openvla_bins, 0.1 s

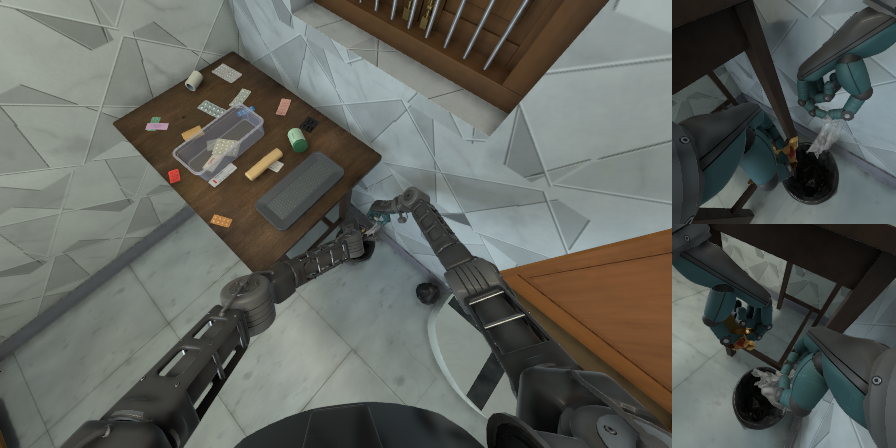R 166 -6 948, -7 62 78, -82 -49 31, 0, tips 17 35 106, 20 48 107, 7 45 63, -10 43 56. L 92 41 933, 29 37 88, 27 85 -44, 0, tips 17 -37 106, 19 -51 108, 7 -45 62, -10 -44 56. Base. Head -6 69. Camera 1458, 0 -36 -93

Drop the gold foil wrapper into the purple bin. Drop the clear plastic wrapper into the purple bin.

128 131 134 128 128 128 0 128 128 128 128 128 128 128 128 128 128 128 128 128 130 135 128 128 128 0 128 128 128 128 128 128 128 128 128 128 128 128 128 128 128 128 128
